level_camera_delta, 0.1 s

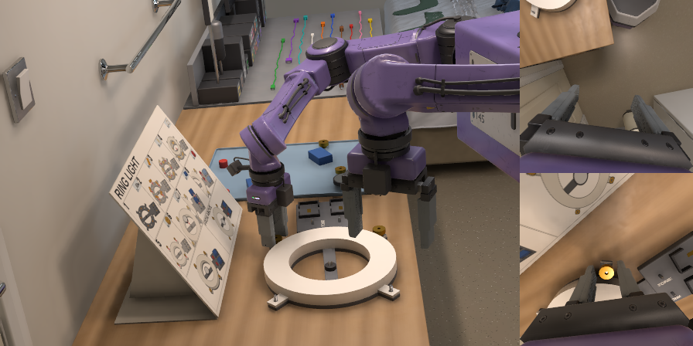R -67 835 1530, 0 100 0, 51 0 86, 39. L 114 587 1054, 0 100 0, 88 0 -48, 94. Base. Camera 868, -5 41 91, 99 12 0

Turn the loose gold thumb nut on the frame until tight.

R500502500500500500500 L500500500 B500500500
